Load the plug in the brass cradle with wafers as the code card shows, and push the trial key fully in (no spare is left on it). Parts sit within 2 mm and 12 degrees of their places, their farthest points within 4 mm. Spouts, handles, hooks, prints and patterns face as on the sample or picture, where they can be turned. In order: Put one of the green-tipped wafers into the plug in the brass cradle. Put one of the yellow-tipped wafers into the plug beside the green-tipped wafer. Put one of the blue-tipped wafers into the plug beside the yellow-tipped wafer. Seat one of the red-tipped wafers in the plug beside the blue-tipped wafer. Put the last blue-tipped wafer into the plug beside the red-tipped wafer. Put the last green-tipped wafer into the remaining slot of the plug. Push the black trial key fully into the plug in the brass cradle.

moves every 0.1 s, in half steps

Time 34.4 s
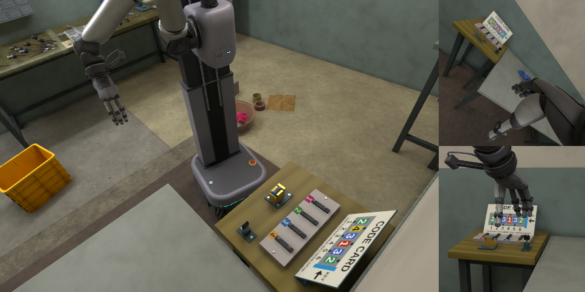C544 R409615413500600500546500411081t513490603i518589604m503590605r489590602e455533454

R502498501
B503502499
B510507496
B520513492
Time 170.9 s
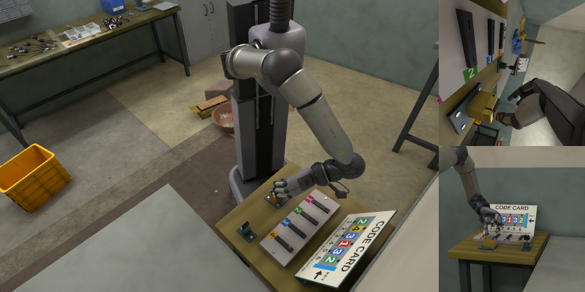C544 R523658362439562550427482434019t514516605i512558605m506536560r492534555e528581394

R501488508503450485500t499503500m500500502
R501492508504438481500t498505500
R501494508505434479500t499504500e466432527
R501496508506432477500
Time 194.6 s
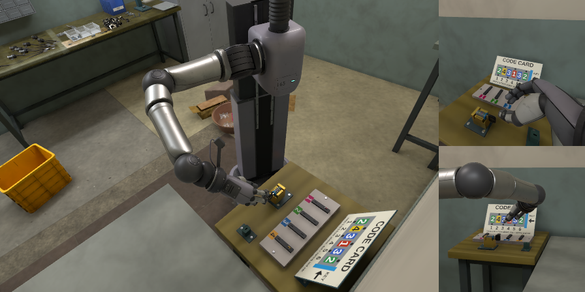C544 R510645352556571543564497423022t512522605i519556605m505557605r492534555e444597417

hold
hold
hold
hold
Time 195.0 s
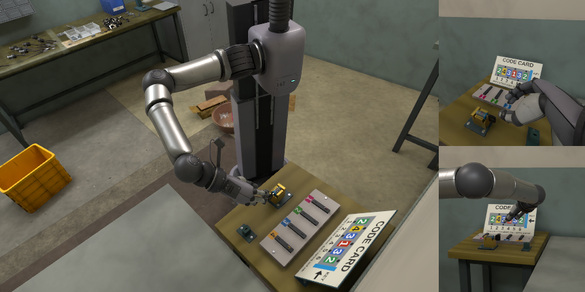C544 R510645352556571543564497423022t512522605i519556605m505557605r492534555e444597417

hold
hold
hold
hold
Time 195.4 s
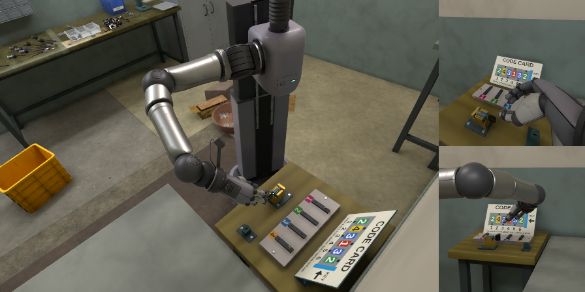C544 R510645352556571543564497423022t512522605i519556605m505557605r492534555e444597417

done
